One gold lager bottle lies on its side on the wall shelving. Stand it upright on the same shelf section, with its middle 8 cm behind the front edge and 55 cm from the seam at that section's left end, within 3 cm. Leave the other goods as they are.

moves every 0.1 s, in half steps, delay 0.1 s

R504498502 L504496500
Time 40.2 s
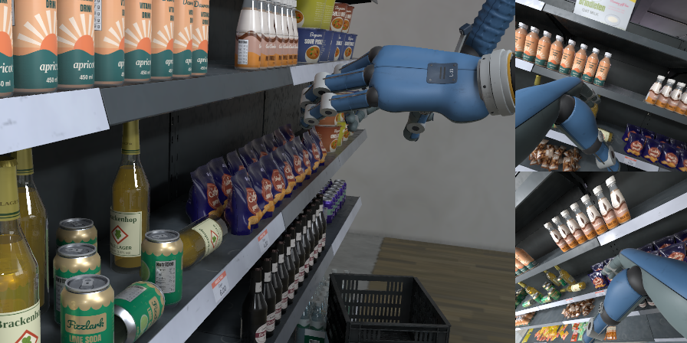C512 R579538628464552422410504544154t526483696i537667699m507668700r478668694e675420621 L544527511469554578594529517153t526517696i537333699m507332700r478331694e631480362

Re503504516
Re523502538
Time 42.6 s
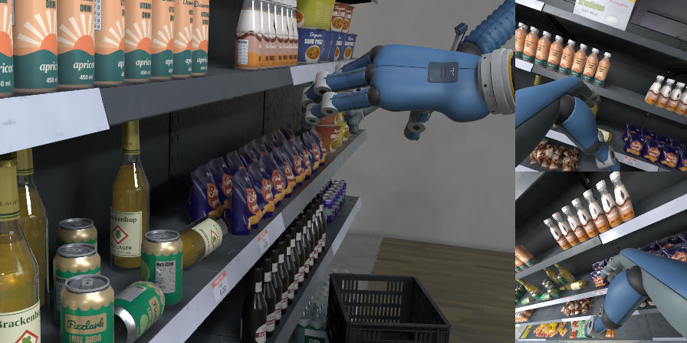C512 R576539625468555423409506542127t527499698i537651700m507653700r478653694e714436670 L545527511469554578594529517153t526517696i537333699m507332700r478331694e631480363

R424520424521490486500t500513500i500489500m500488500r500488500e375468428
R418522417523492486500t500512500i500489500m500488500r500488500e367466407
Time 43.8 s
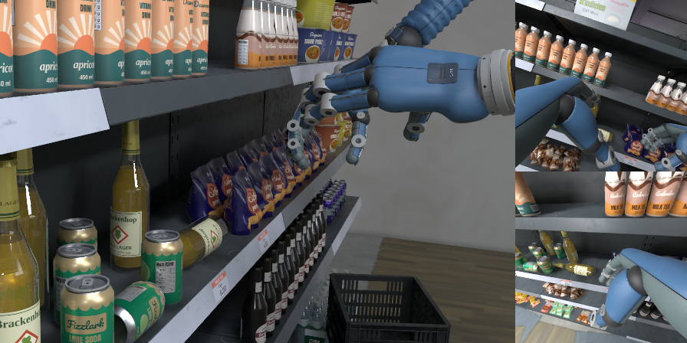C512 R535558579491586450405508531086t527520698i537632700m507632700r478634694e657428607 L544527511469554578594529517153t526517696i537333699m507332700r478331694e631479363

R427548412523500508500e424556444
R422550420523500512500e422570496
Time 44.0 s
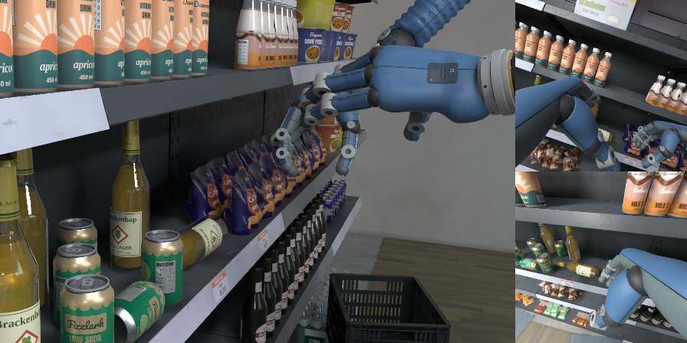C512 R529563571491589456405505531089t527517698i537632700m507633700r478634694e651432599 L544527511469554578594529517153t526517696i537333699m507332700r478331694e631479363

R418552427523502516500e417582530
R413548437522502520500e414592545
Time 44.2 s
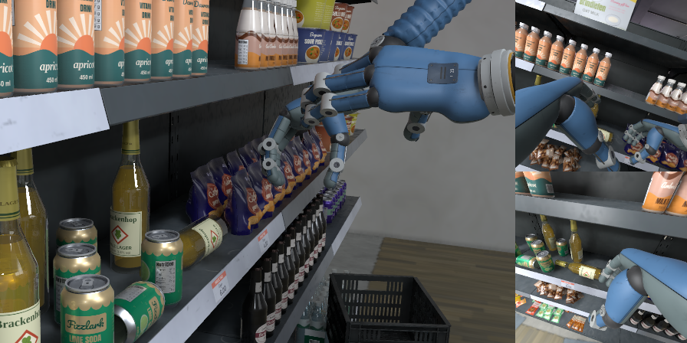C512 R522568565488592463405500531090t527517698i537633700m507633700r478634694e645437597 L544527510469554578594529517153t526517696i537333699m507332700r478331694e631479363

R404544442522502522500e411602533
R396532452522504528500
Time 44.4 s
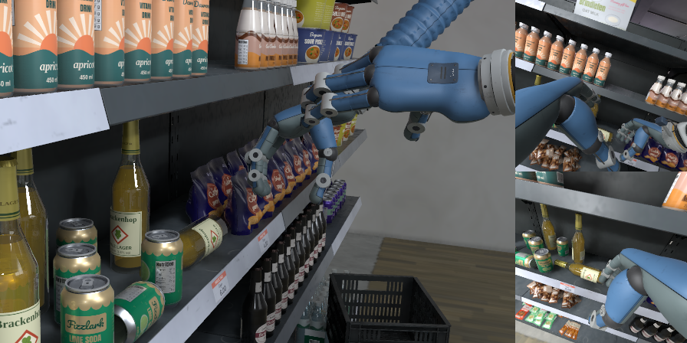C512 R514573560483594470405493531090t527517698i537633700m507633700r478634694e638444600 L544527511469554578594529517153t526517696i537333699m507332700r478331694e631479363

R393530455520504530500
R393530457520504532500
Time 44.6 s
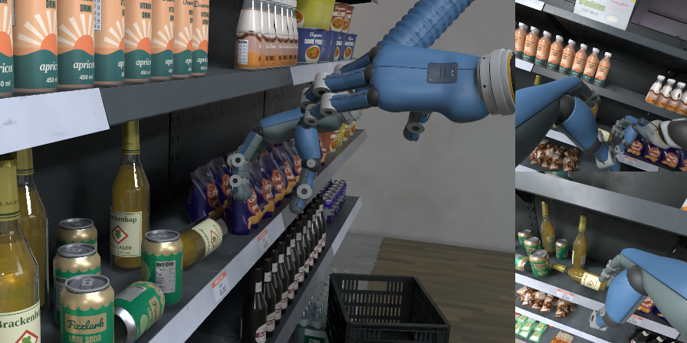C512 R506575557478594475406486531090t527517698i537633700m507633700r478634694e635447599 L544527511469554578594529517153t526517696i537333699m507332700r478331694e631479363

R393530461517504533500
R404532466514502531500e431622478
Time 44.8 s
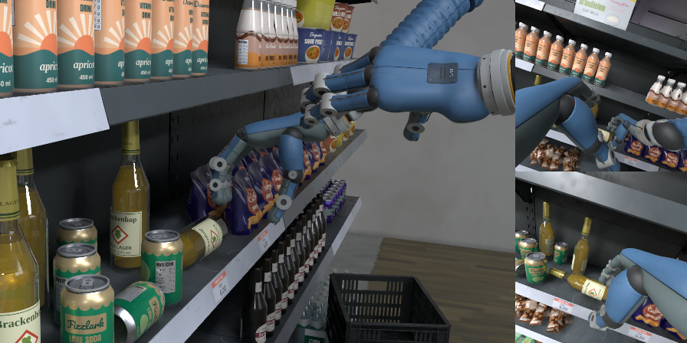C512 R494579553468593482408475530090t527517698i537633700m507633700r478634694e627459594 L544527511469554578594529517153t526517696i537333699m507332700r478331694e631479363

R418530471510502529500e438622497
R441524481506502523500e452604504
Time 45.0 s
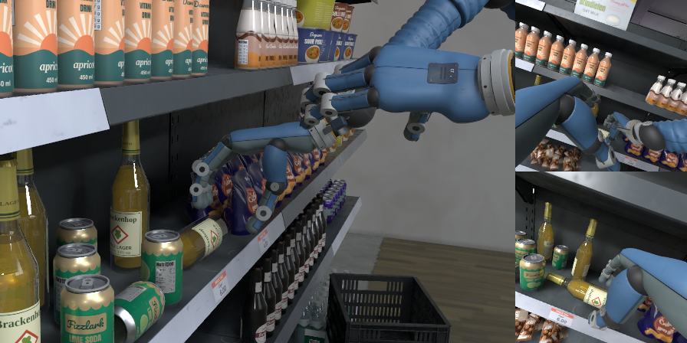C512 R485582549461591486410467529090t527517698i537633700m507633700r478634694e622468593 L544527510469554578594529517153t526517696i537333699m507332700r478331694e631479363

R463516489505502516500e466578499
R482506497e478552496
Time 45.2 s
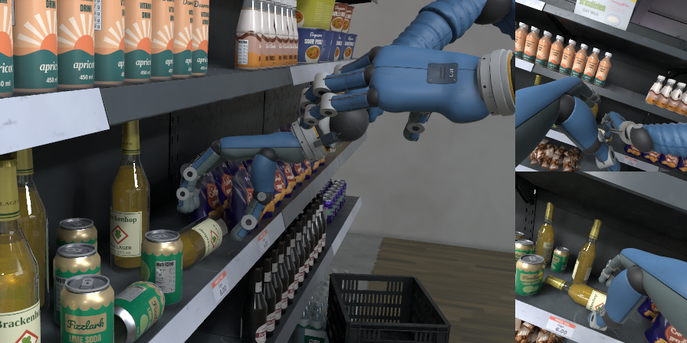C512 R481584548457590488412462529090t527517698i537633700m507633700r478634694e619474593 L544527511469554578594529517153t526517696i537333699m507332700r478331694e631479363

Re488532499
R502496502498500504500
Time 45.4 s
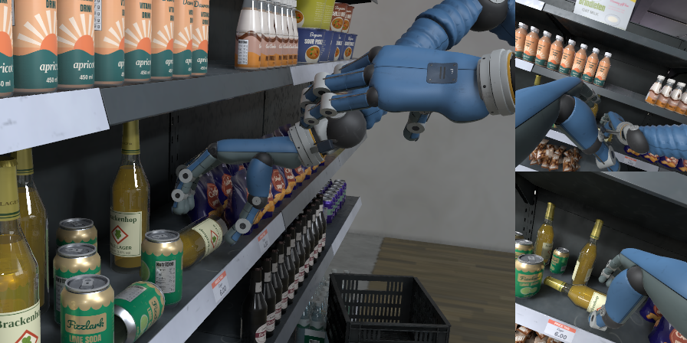C512 R480584548456589489413460529090t527517698i537633700m507633700r478634694e619475593 L544527511469554578594529517153t526517696i537333699m507332700r478331694e631479363

hold
hold
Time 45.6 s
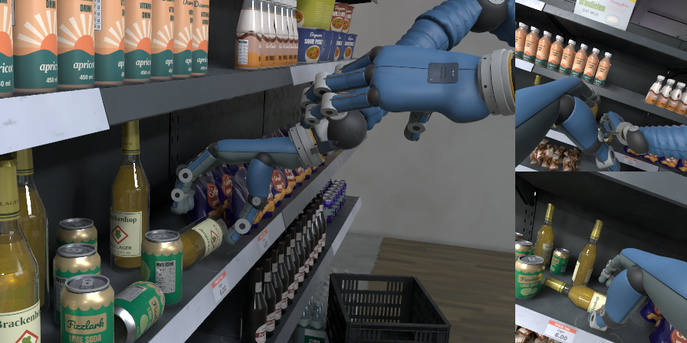C512 R480584548455589488413460529090t527517698i537633700m507633700r478634694e619476593 L545527511469554579594529517153t526517696i537333699m507332700r478331694e631479363

hold
hold
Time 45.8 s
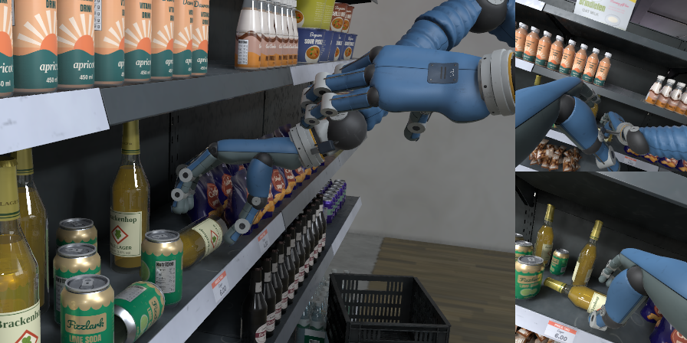C512 R480584548455588488413460530090t527517698i537633700m507633700r478634694e618476594 L544527511469554579594529517153t526517696i537333699m507332700r478331694e631479363

hold
R506494504
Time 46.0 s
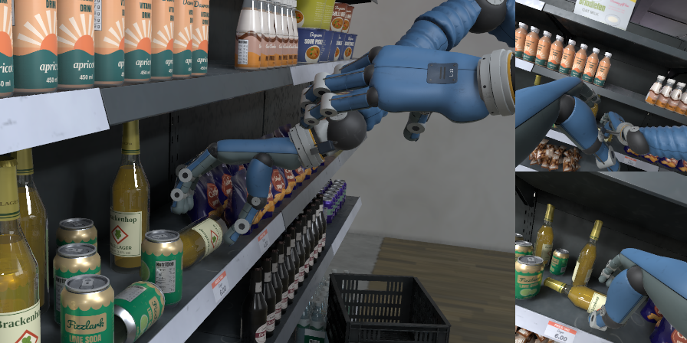C512 R479584548455588488413460530090t527517698i537633700m507633700r478634694e618476594 L544527511469554578594529517153t526517696i537333699m507332700r478331694e631479363

R507494507
R507494507
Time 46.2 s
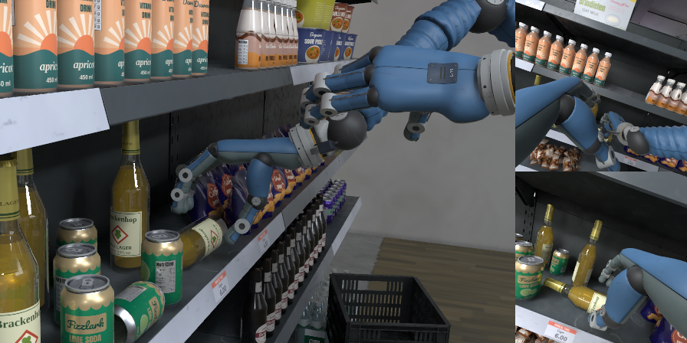C512 R480584548455588488413460530090t527517698i537633700m507633700r478634694e619476594 L544527511469554579594529517153t526517696i537333699m507332700r478331694e631479363

hold
hold
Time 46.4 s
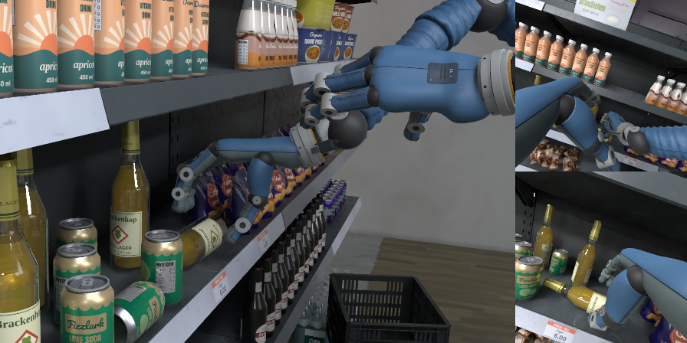C512 R480584548455588488413460530090t527517698i537633700m507633700r478634694e619476595 L544527511469554579594529517153t526517696i537333699m507332700r478331694e631479363

hold
R504498502
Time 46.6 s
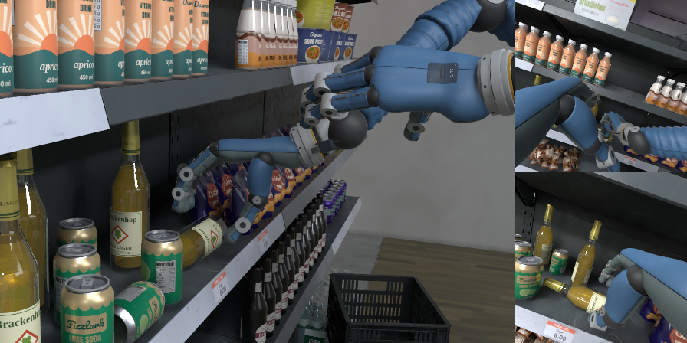C512 R480584548455588488413460530090t527517698i537633700m507633700r478634694e619476595 L544527511469554578594529517153t526517696i537333699m507332700r478331694e631479363

R502502502
R498506502
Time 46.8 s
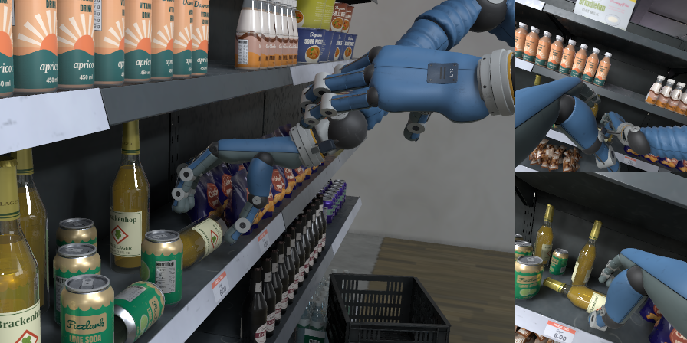C512 R480584548455588488413460530090t527517698i537633700m507633700r478634694e619476595 L544527511469554579594529517153t526517696i537333699m507332700r478331694e631479363

R498508502e486534495
R496508500e486538501
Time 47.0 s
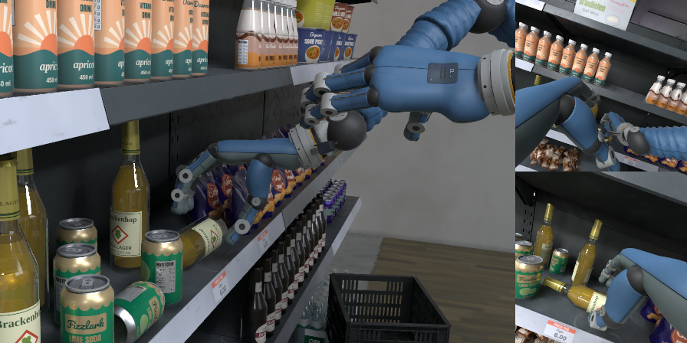C512 R479585548455588488413460529090t527517698i537633700m507633700r478634694e618477594 L544527511469554578594529517153t526517696i537333699m507332700r478331694e631479363

R498506502500502502500e485540507
R498508502e486540505
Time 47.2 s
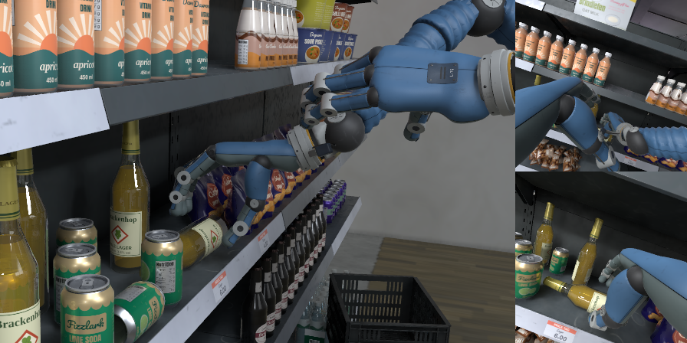C512 R479586548455588488413460530090t527517698i537633700m507633700r478634694e618478595 L544527511469554578594529517153t526517696i537333699m507332700r478331694e631479363

R498506502e488536499
R498508502e489532493
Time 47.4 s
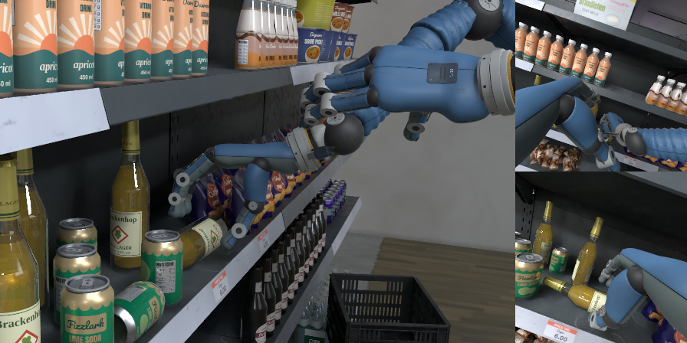C512 R478587548454588489414459530090t527517698i537633700m507633700r478634694e617481596 L544527511469554578594529517153t526517696i537333699m507332700r478331694e631479363

R498508500500500500500e489532489
R498506500
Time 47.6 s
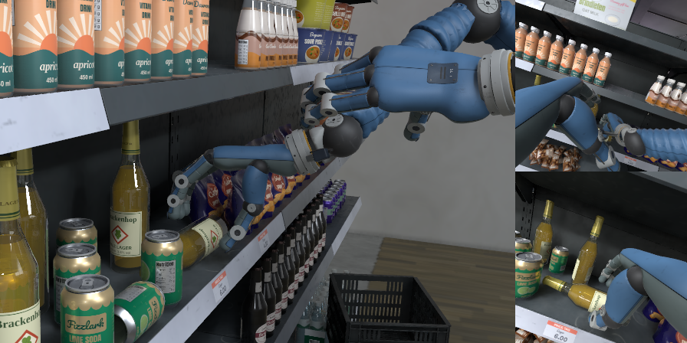C512 R478588548454588488414459530090t527517698i537633700m507633700r478634694e617482596 L544527511469554578594529517153t526517696i537333699m507332700r478331694e631479363

R496506502
R498508502
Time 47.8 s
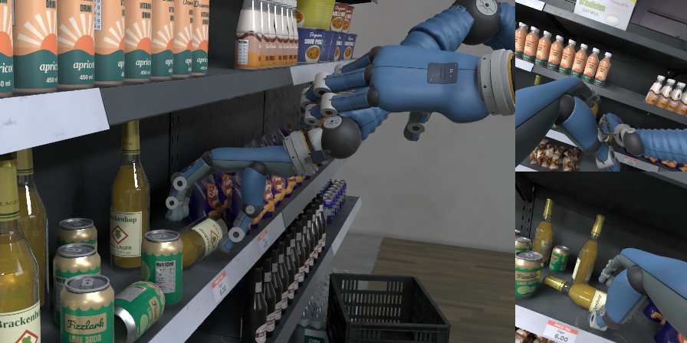C512 R477589548455588489414460530090t527517698i537633700m507633700r478634694e616483596 L544527511469554578594529517153t526517696i537333699m507332700r478331694e631479363

R498510502
R498510500
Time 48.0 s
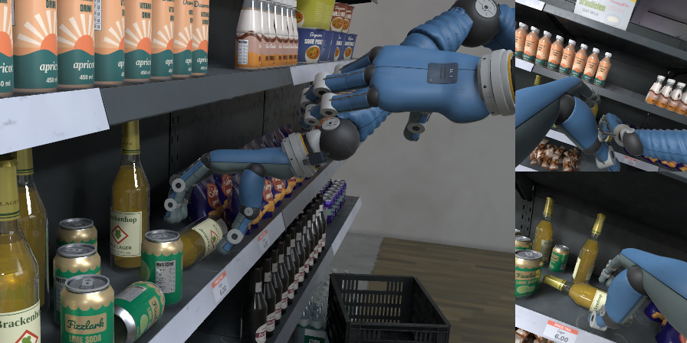C512 R476590548455588489414460530090t527517698i537633700m507633700r478634694e616484595 L544527511469554578594529517153t526517696i537333699m507332700r478331694e631479363

R498510500
R498508500
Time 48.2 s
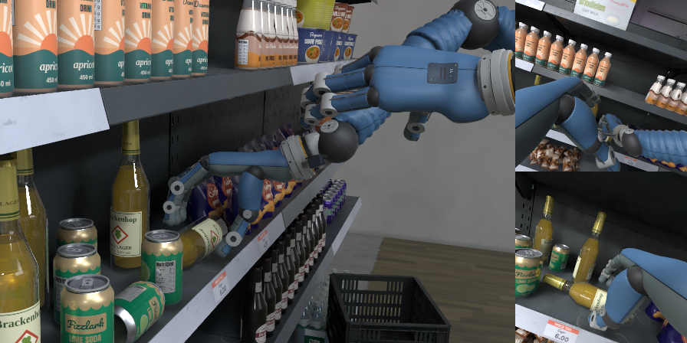C512 R476591548455588489414460530090t527517698i537633700m507633700r478634694e615486595 L544527511469554578594529517153t526517696i537333699m507332700r478331694e631479363

R498508500
R498508500
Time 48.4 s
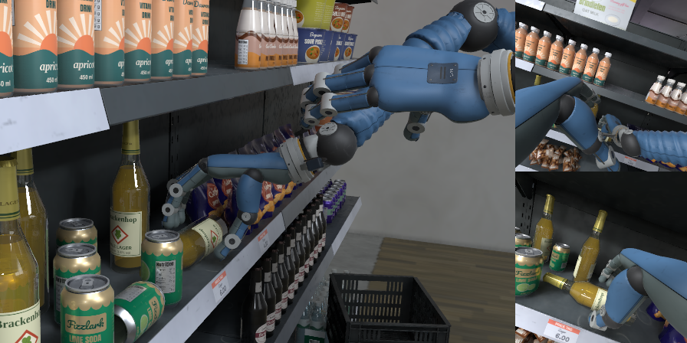C512 R475592547455588489414460530090t527517698i537633700m507633700r478634694e615487595 L544527511469554578594529517153t526517696i537333699m507332700r478331694e631479363

R498508500
R500508500
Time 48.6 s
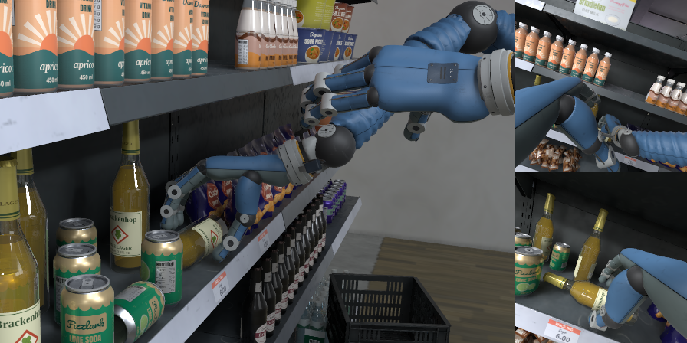C512 R475593547455588489414460530090t527517698i537633700m507633700r478634694e615487594 L544527511469554578594529517153t526517696i537333699m507332700r478331694e631479363

R498508502
R498508502
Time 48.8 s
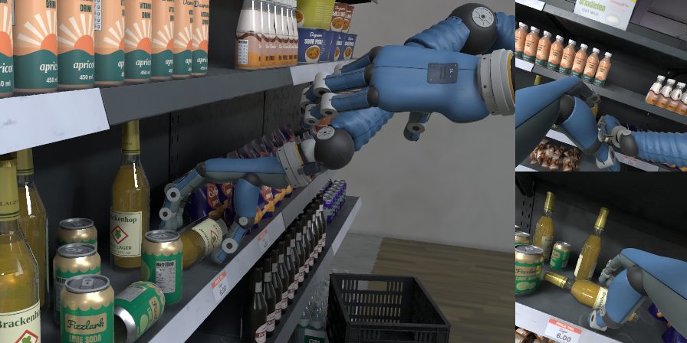C512 R474594547455588489414460530090t527517698i537633700m507633700r478634694e614489594 L544527511469554578594529517153t526517696i537333699m507332700r478331694e631479363

R506496502
hold
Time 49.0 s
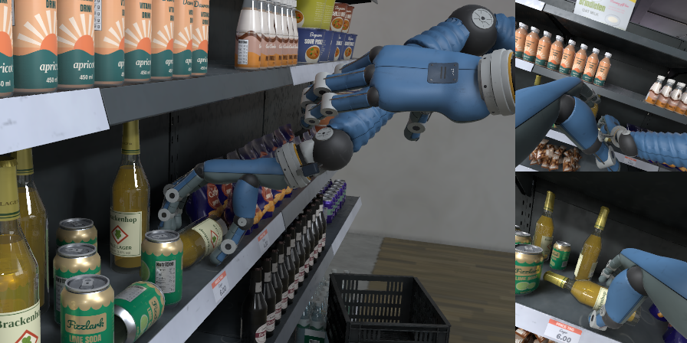C512 R474594547455589489413460530089t527518698i537633700m507633700r478634694e614489594 L545527511469554578594529517153t526517696i537333699m507332700r478331694e631479363

hold
hold
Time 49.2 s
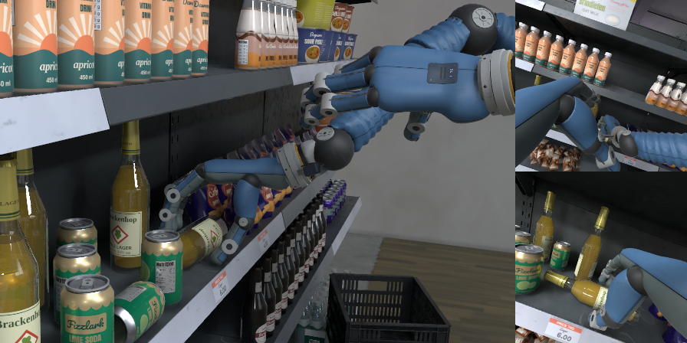C512 R474594547455588489414460530089t527517698i537633700m507633700r478634694e614489594 L544527511469554579594529517153t526517696i537333699m507332700r478331694e631479363

Rt499499500
hold
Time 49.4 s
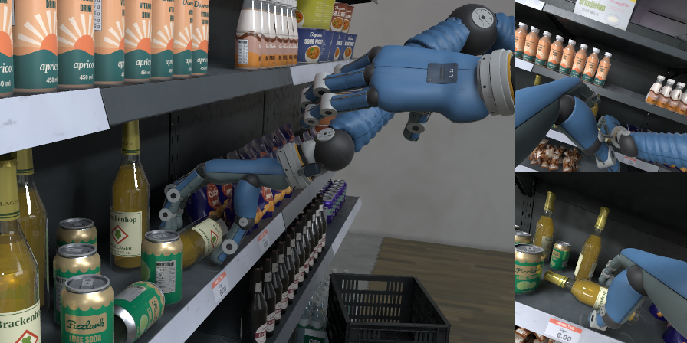C512 R474594547455588489414460530089t527517698i537633700m507633700r478634694e614489594 L544527511469554579594529517153t526517696i537333699m507332700r478331694e631479363

Rt499500500i500499500m500499500r500499500
R502496504t500505500i500495500m500495500r500495500
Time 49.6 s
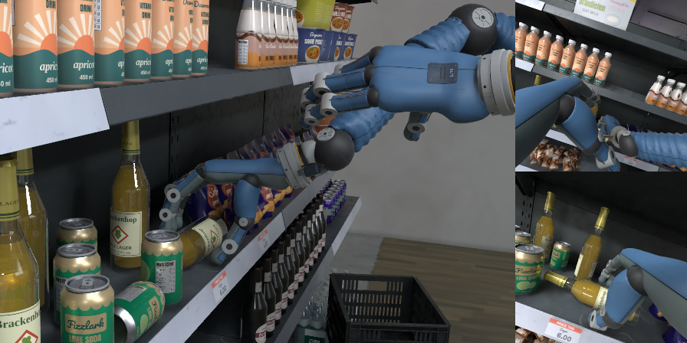C512 R474594547455588489414459530090t526517698i537632700m507633700r478634694e614489594 L544527511469554579594529517153t526517696i537333699m507332700r478331694e631479363

R502498504
Ri500495500m500495500r500495500
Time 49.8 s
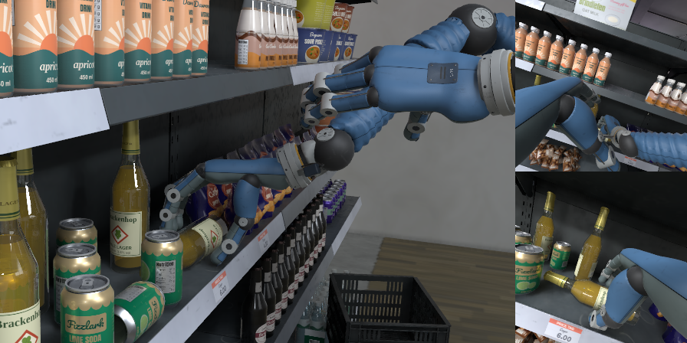C512 R474594547455588489414459530082t526520698i537629700m507629700r478630694e614489594 L544527511469554579594529517153t526517696i537333699m507332700r478331694e631479363

R504500502t500504500i500495500m500495500r500495500
R504500500t500504500i500495500m500495500r500495500
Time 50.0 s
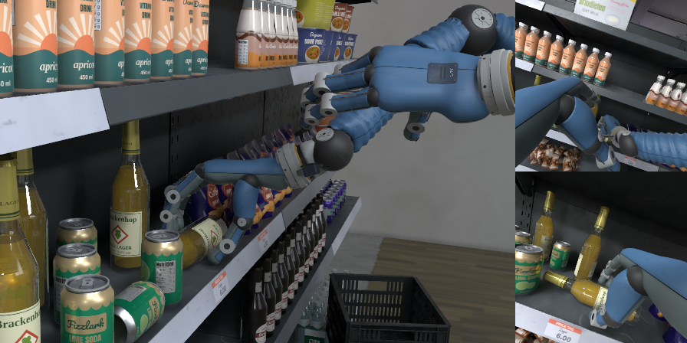C512 R474594547455588489414459530078t527522698i537626700m507626700r478627694e614489594 L544527511469554578594529517153t526517696i537333699m507332700r478331694e631479363

R504500500i500495500m500495500r500495500
R502500500t500504500i500495500m500495500r500495500
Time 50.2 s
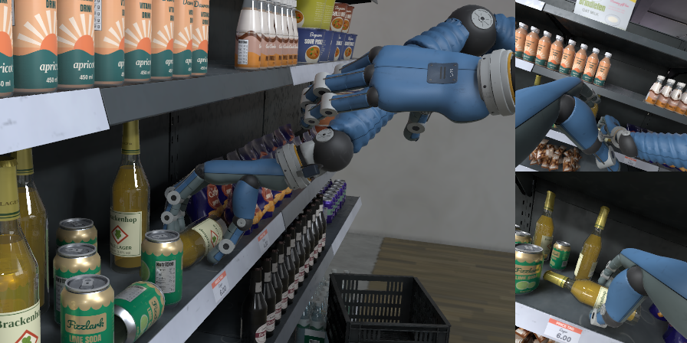C512 R474595547455588489414459530074t527524698i537624700m507624700r478625694e614489594 L544527511469554578594529517153t526517696i537333699m507332700r478331694e631479363

R502500502t500504500i500495500m500495500r500495500
Rt500504500i500495500m500495500r500495500
